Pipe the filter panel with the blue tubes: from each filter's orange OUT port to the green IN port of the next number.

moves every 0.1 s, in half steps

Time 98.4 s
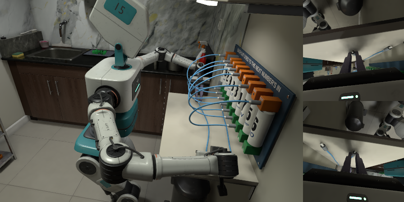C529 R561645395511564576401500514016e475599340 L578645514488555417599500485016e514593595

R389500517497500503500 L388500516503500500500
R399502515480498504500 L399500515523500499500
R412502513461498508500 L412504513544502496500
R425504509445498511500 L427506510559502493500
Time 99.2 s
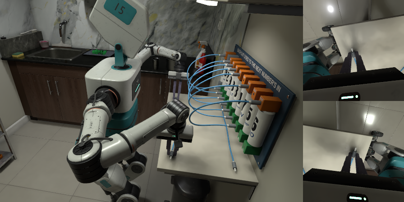C529 R524646400504597523401500514016e464593337 L541646520495596471599500485016e502585601

R480504501434500511500 L482504508572500488500e588400409
R491500498435500510500 L492500506570498490500e593400376
R497496497438500510500e619442573 L497498503567498490500e585412361
R500498497451500507500e593442573 L499500502555500492500
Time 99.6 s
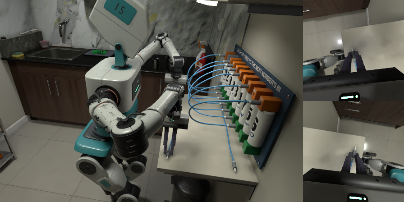C529 R521647399496597474401500514016e490581349 L539646521504597525599499486016e521564576

R500500497463500505500e562452563 L502502501539500495500
R498502499482500503500 L500502500520500499500
R498502499496500502500
hold
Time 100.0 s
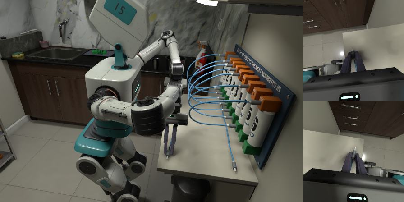C529 R521646399494590458401500514016e499574358 L539646521506590543599500486016e527559563

R500504500
hold
hold
R500504500500500500492 L500504500498502499492
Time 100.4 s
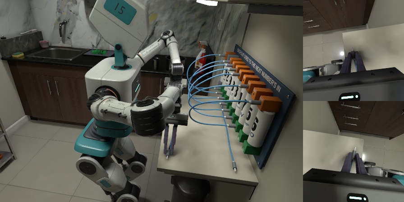C529 R521646399494590458401500514016e499574358 L539646521506590542599500486016e527559563

R500504500500500500492 L500504500498502499492
R500504500502500501492 L500504500499500502484
hold
hold
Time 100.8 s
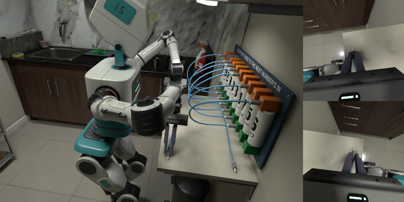C529 R521646399494590458401500514014e499574358 L539646521506590542599500486013e527559563

R500504500501500498493
R502488501501496498493e492482501 L498484499498504499500
R506460502501490498493e478450507 L494448495498508499500
R514444505501474493500e466438508 L488418487497518495500
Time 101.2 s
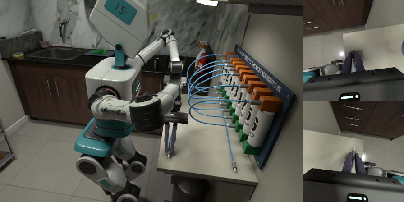C529 R522642399496590458401501511013e497569359 L539641521508590542599499483013e525557564

R527452503502456489500e463460497 L487406475495532490500
R537468498501444487500e463490478 L490408462496542489500
R542482494503440487500e459514464 L494416452496546489500
R538488490504440490500e449526455 L499420438495546490500
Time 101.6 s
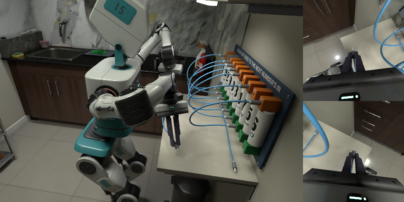C529 R529635399520590462404510472013e488566355 L537621513527590534589490455013e516549565

R530482484502442491500e439532451 L504418423494546492500
R521476479502450494500 L510418413497544495500
R513470477501460498500 L515418407498538496500
R508468475501466498500 L521422404497532497500e499476441
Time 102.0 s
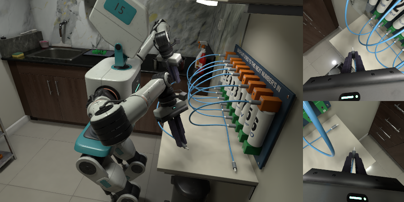C529 R534630395536590475422515439013e475573345 L538603495540590520569485430013e515543557

R507466474501472498500 L524424404495530496500e498478439
R508468475504474495500 L524424404494530495500e499482441
R515474476508474491500 L526422403491530495500e498486445
R528482480519472485500 L529422403485532492500
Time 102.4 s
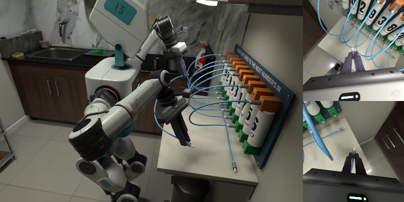C529 R536623390543589485435519426013e463580339 L543588477544589509554482418013e514539543

R544492486528466480500 L531422404481538488500
R559500496537464476500 L534432410475540489500
R567504508544464475500 L540446418470542489500
R575504524547464477500 L555466423467542492500
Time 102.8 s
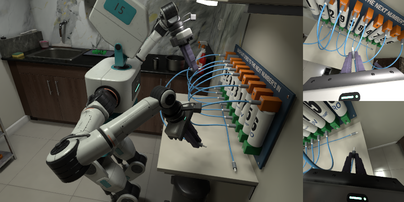C529 R548622388556579523463550421013e450594336 L551572454549584478524463410013e517541540

R579498537546466481500 L570486420467544495500
R584494544540470485500 L586504421470542498500
R582490546533474489500 L595516429474538499500e555564492
R578488539524482494500 L593520443482528500500e544554480
